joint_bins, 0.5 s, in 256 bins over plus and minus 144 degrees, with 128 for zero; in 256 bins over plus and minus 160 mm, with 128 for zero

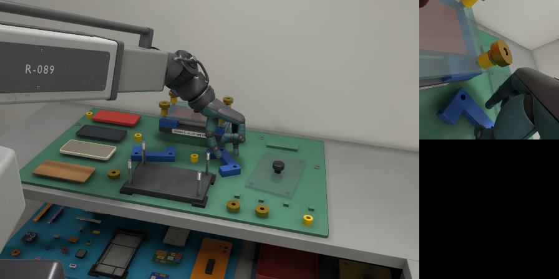R joints 33 73 126 -42 -59 51, 526 -435 43, -30 -10 -95, 31 -95 0, 12, tips 15 25 122, 15 69 123, 6 36 87, -9 32 78, -18 32 70. Torso joints 710. Base. Camera -333 -326 536, 88 -7 -47, -5 -100 5

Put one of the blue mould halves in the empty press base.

128 127 133 128 129 129 30 128 130 128 128 126 127 128 128 128 128 128 128 128 128 128 128 128 128 128
